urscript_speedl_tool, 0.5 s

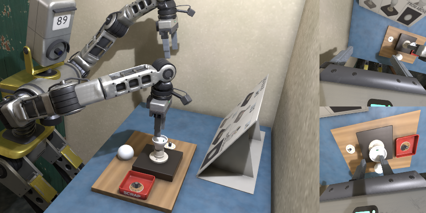R 29 535 872, 0 100 0, -26 0 -97, 40. L 63 344 1134, 17 98 -4, -27 1 -96, 110. Base. Camera 688, 3 46 89, 100 -5 0

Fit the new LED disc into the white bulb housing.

speedl(in_tool([0.032, -0.186, 0.083, 0.00, 0.00, 0.00]), a=5) # right
rq_move(161) # right
speedl(in_tool([0.000, 0.000, 0.000, 0.00, 0.00, 0.00]), a=5) # left
rq_move(0) # left
set_base([0.000, 0.000, 0.000])
